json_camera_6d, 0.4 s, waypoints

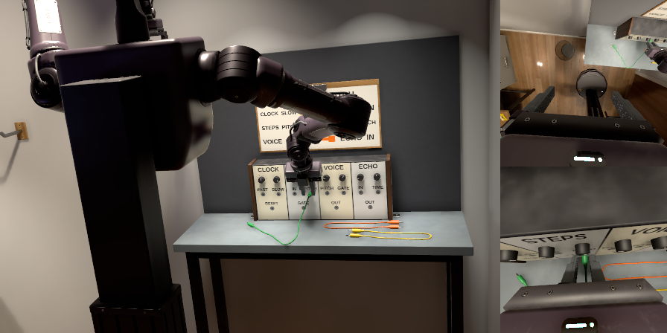R 190 81 1760, 23 67 71, 96 -3 -28, 21. L -306 -315 1619, 10 96 24, 96 -3 -28, 110. Base. Camera 640, -10 -96 -24
{"right": {"position": [0.190, 0.081, 1.760], "rotation": [0.166, -0.741, 0.651, 0.960, -0.031, -0.279], "gripper": 0.021}, "left": {"position": [-0.306, -0.315, 1.619], "rotation": [0.263, -0.262, 0.929, 0.959, -0.032, -0.281], "gripper": 0.110}, "base": [0.000, 0.000, 0.000]}

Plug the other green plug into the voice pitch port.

{"right": {"position": [0.153, 0.062, 1.727], "rotation": [0.023, -0.736, 0.677, 0.990, -0.078, -0.118], "gripper": 0.021}, "left": {"position": [-0.306, -0.315, 1.618], "rotation": [0.263, -0.261, 0.929, 0.959, -0.032, -0.280], "gripper": 0.110}, "base": [0.000, 0.000, 0.000]}
